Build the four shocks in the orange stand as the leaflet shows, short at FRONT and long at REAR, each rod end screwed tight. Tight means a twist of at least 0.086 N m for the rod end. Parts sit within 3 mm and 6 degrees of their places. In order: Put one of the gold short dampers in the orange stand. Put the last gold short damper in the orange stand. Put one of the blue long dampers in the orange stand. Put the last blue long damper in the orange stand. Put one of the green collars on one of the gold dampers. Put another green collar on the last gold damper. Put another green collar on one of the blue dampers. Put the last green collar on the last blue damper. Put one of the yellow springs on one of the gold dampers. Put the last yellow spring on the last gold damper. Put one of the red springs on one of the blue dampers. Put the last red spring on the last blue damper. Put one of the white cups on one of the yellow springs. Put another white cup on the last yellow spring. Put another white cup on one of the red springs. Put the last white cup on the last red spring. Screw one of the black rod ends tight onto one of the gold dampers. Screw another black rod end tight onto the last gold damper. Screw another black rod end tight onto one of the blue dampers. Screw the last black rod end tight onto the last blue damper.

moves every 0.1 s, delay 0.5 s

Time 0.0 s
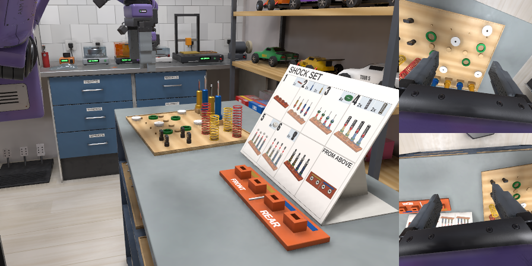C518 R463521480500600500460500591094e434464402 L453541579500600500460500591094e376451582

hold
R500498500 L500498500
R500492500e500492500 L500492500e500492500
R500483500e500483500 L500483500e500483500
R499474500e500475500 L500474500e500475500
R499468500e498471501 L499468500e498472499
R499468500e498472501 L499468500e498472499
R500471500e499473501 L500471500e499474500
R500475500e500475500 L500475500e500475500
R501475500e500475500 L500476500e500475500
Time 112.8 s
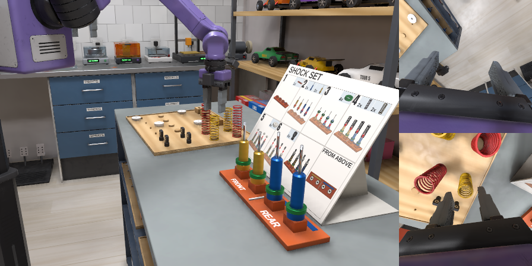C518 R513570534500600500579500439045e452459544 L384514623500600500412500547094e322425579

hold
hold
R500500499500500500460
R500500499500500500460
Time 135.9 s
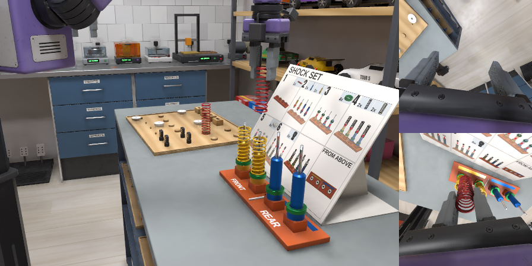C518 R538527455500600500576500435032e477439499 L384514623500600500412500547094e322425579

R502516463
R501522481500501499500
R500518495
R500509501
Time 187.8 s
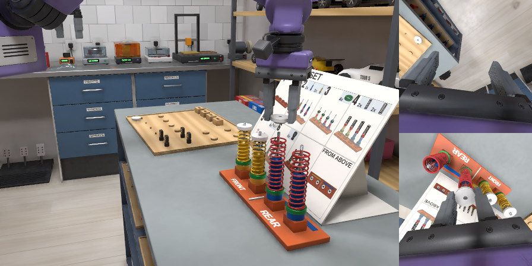C518 R540545421500600499411500545035e475448451 L377514602500600500413500550094e313425560

R500506500e502503499
hold
hold
hold
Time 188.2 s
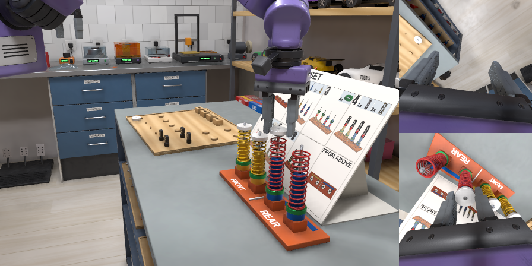C518 R540551420500600500411500545035e476451451 L377514602500600500413500550094e313425560

R500500500500500500515
R500500500
hold
hold
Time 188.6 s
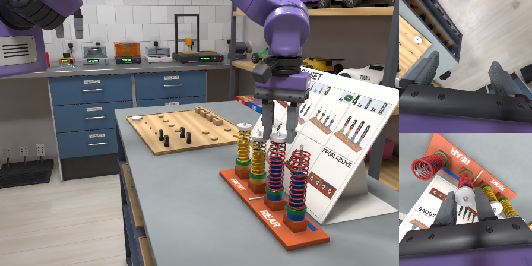C518 R540553421500600500411501545035e477451450 L377514602500600500413500550094e313425560

hold
hold
R500490500
R499478501
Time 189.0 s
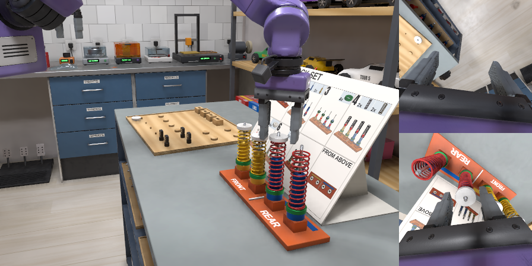C518 R540553420500600500411500545050e477452450 L377514602500600500413500550094e313425560

R497462507500498500500
R492454516501494500500
R485466532500488500500
R478486547500482500500
R474505558500478501500
R473512561500477501500e484482527
R472514562500477501500e485485526
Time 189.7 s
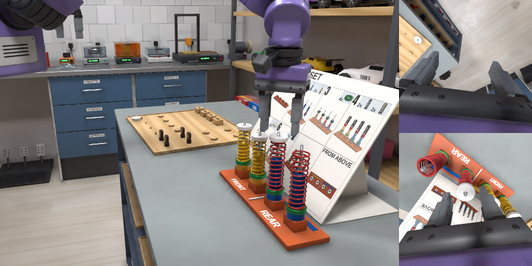C518 R540545422501600500410501544050e473445452 L377514602500600500413500550094e313425560

R471513561500477500500e485487525
R471513561501476500500e486489522
R470513560501476500500
R470513560500477501500
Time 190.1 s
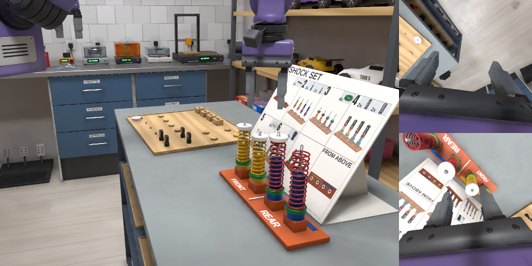C518 R533540437501600500403501524050e467436460 L377514602500600500413500550094e313425560

R470513559500477501500
R470513559500477500500
R469513559501477500500
R468513559501477500500
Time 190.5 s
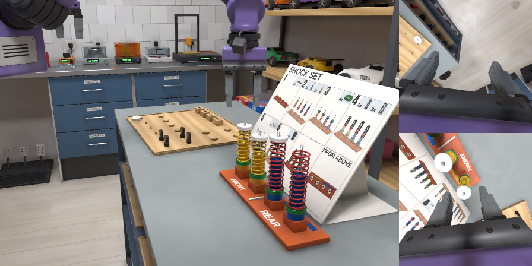C518 R523545459501600500400501496050e461432469 L377514602500600500413500550094e313425560

R467513559501477501500
R467513558500476500500
R467513558500476500500e490504528
R466514557501477500500e489506529
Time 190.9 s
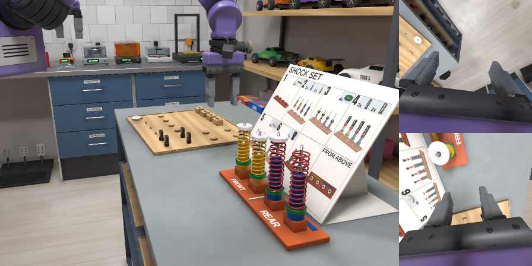C518 R513550479501600500405500469050e457431477 L377514602500600500413500550094e313425560

R465513557501477501500
R465513557501477501500
R465513557501477500500
R465513557501477500500
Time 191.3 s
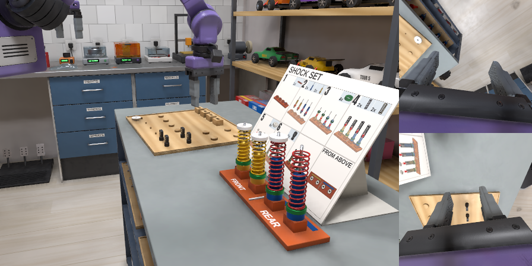C518 R501554500501600500418500443050e454431485 L377514602500600500413500550094e313424560

R464514556500477500500
R463513556500476500500
R462513555500476500500
R462513555501477500500e483517529
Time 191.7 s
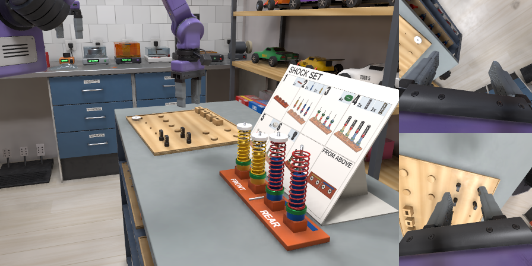C518 R489559519500600500437500423050e450434496 L377514602500600500413500550094e313425560

R462513555501477500500e482519528
R461513554501477501500e482521527
R461513554501477501500
R460513554501477500500
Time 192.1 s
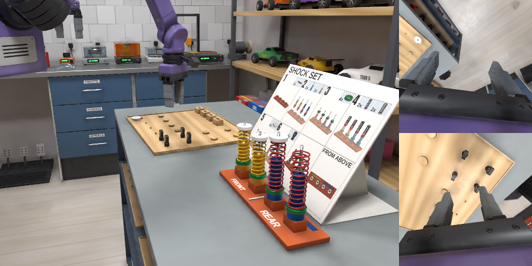C518 R477564539500600499461500408050e445439506 L377514602500600500413500550094e313425560

R460514554501477500500
R459514553501477500500
R460514552500477500500
R461516550501478500500
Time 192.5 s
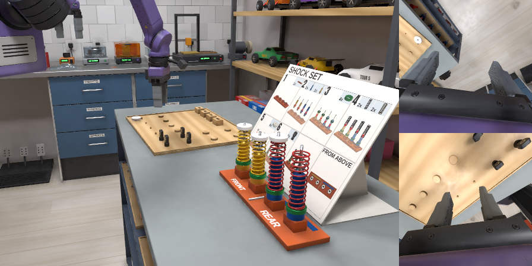C518 R463568558500600500488500401050e439447516 L377514602500600500413500550094e313425560

R466519545501480500500e492540517
R476523532501486500500e500538512
R487524518501492500500e505531507
R496517507e506519503
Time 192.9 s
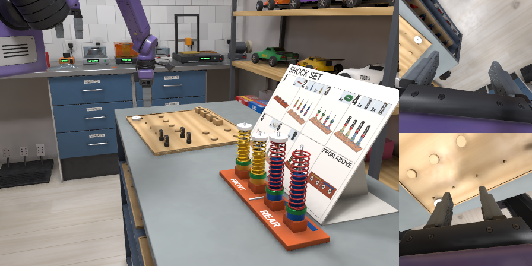C518 R449573576500600500516500401050e433457524 L377514602500600500413500550094e313425560

hold
R501502500
hold
hold
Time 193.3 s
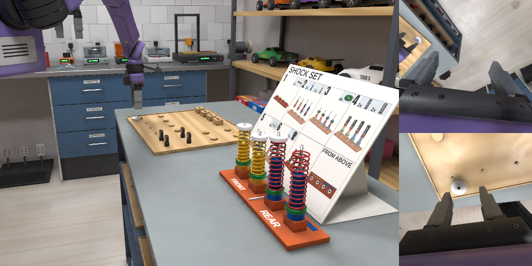C518 R438580590500600500537500407050e431470529 L377514603500600500413500550094e313425560

R501505500
R501510501
R500517501
R499519501
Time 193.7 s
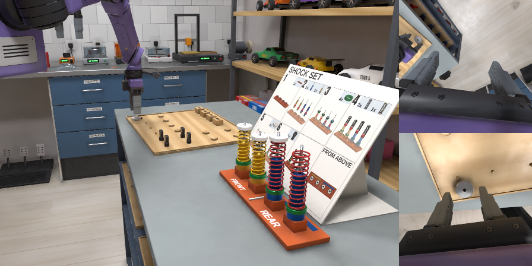C518 R438583591500600500538501408050e432472529 L377514602500600500413500550094e313425560

R499517500
R500513500
hold
hold
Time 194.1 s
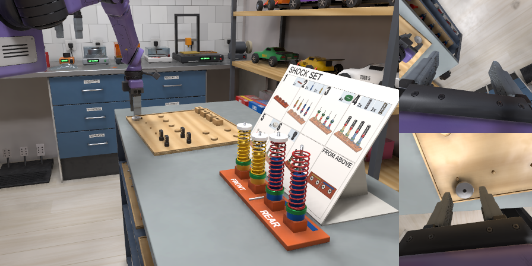C518 R438585592500600500538501408050e432475530 L377514602500600500413500550094e313425560

hold
R500500500500500500460
R500500500500500500460
R500500500500500500465
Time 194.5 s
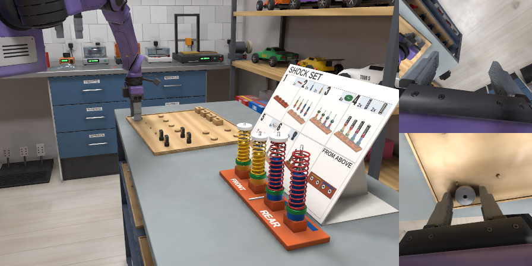C518 R437591592500600500538500408050e432479530 L377514603500600500413500550094e313425560

hold
hold
hold
R500491500
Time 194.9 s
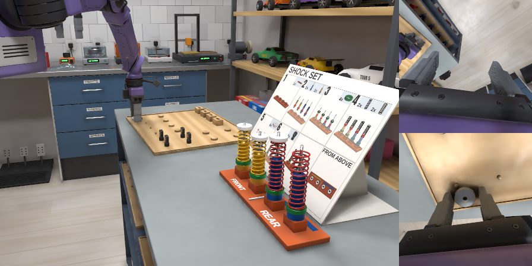C518 R438591592500600500538501408035e432479530 L377514602500600500413500550094e313425560

R501481498
R506466492500503500500
R513458482499507500500
R523461468499513500500
R532471455499517500500
R539481447499520501500
R542485444499521501500
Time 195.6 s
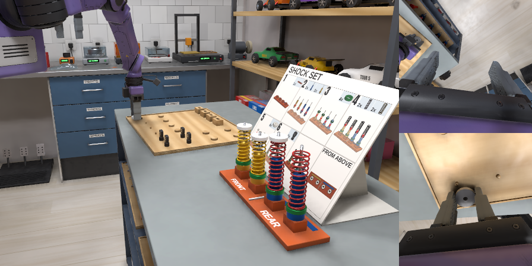C518 R438588592500600501538501407035e433474529 L377514603500600500413500550094e313425560

R542486444499522501500e518468475
R541486443499522500500
R540486443499522500500
R540486443499522500500
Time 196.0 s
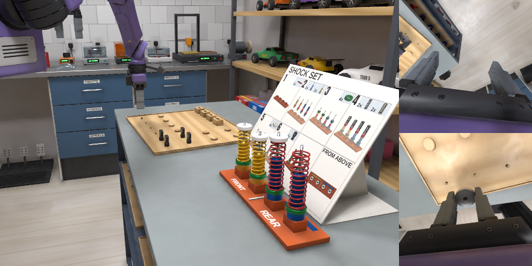C518 R446576581500600501523501403035e438458523 L377514602500600500413500550094e313425560

R540486443499522500500
R540486442500522500500
R539486442500522500500
R538486442499522500500
